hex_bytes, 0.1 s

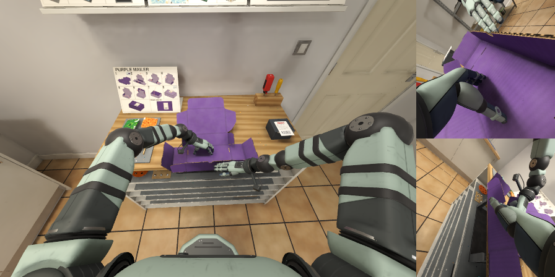R 110 638 298, -9 100 3, -93 -10 36, 24, tips 47 87 63, 23 121 81, 4 126 89, -9 119 86. L -29 658 443, 3 100 2, -100 3 0, 81, tips 11 10 103, 18 -88 105, 0 -92 105, -11 -90 102. Base. Head 0 50. Camera 1520, 0 77 64, 100 0 0

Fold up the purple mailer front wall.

80E7FE7FD7F480480FB398008008008008008008008008008008008008008008008008008001B380C7FF7FE800800800800800800800800800800800800800800
